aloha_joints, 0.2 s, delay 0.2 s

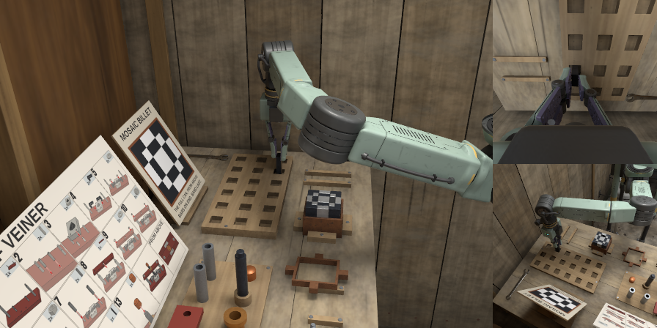R joints -20 110 87 92 70 92 17, 690 -253 81, 0 0 -100, 100 0 0, 11. Torso joints 559. Base. Camera 541 889 675, 18 -86 -48, -98 -18 -4
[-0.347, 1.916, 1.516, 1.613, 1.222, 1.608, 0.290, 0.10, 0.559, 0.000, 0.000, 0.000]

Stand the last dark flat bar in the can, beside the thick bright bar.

[-0.370, 1.982, 1.442, 1.582, 1.154, 1.684, 0.309, 0.00, 0.559, 0.000, 0.000, 0.000]
